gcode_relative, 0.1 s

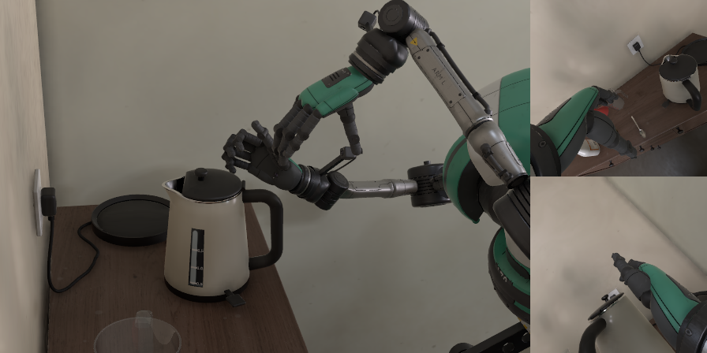R 581 -246 205, 71 69 15, 53 -66 53, 0, tips 65 96 79, 23 80 105, 5 84 111, -14 79 106, -31 68 91. L 521 16 357, 0 0 -100, -100 0 0, 96, tips 15 12 123, 21 -106 124, 4 -106 125, -13 -107 122, -28 -104 102. Camera 849 1132 893, -19 -87 -45, -98 20 4

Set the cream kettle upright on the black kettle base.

T1 G91 G1 X-9.9 Y9.8 Z-10.1 A3.6 B-0.1 C-5.2 S0.0
